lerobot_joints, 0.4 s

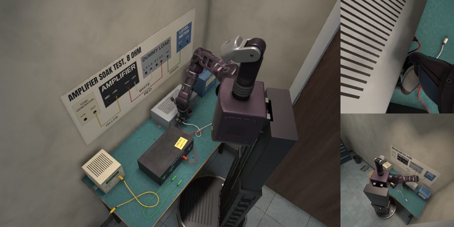R joints 56 61 -120 101 47 -44 -158, 304 -293 39, 40 36 -84, -59 -60 -54, 1, tips 9 30 89, 15 50 93, 5 37 54, -9 36 48, -18 35 43. Torso joints 872. Base. Camera 179 592 1234, 12 -61 -78, -98 -18 -2
{"j1.pos": 55.9, "j2.pos": 60.7, "j3.pos": -120.5, "j4.pos": 101.3, "j5.pos": 47.3, "j6.pos": -44.0, "j7.pos": -157.8, "grip.pos": 1, "thumb_x.pos": 9.0, "thumb_y.pos": 29.7, "thumb_z.pos": 89.2, "index_x.pos": 14.9, "index_y.pos": 49.6, "index_z.pos": 92.9, "middle_x.pos": 5.1, "middle_y.pos": 37.5, "middle_z.pos": 53.6, "ring_x.pos": -8.6, "ring_y.pos": 36.0, "ring_z.pos": 47.7, "little_x.pos": -18.4, "little_y.pos": 34.5, "little_z.pos": 43.3, "t1.pos": 871.8, "forward.pos": 0.0, "left.pos": 0.0, "turn_left.pos": 0.0}

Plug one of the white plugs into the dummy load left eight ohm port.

{"j1.pos": 55.8, "j2.pos": 61.0, "j3.pos": -120.3, "j4.pos": 102.3, "j5.pos": 46.2, "j6.pos": -44.6, "j7.pos": -157.0, "grip.pos": 19, "thumb_x.pos": 15.5, "thumb_y.pos": 19.4, "thumb_z.pos": 91.1, "index_x.pos": 14.6, "index_y.pos": 59.5, "index_z.pos": 91.0, "middle_x.pos": 5.1, "middle_y.pos": 36.2, "middle_z.pos": 62.2, "ring_x.pos": -8.6, "ring_y.pos": 34.0, "ring_z.pos": 53.3, "little_x.pos": -18.4, "little_y.pos": 33.9, "little_z.pos": 48.0, "t1.pos": 871.8, "forward.pos": 0.3, "left.pos": -0.1, "turn_left.pos": 0.0}
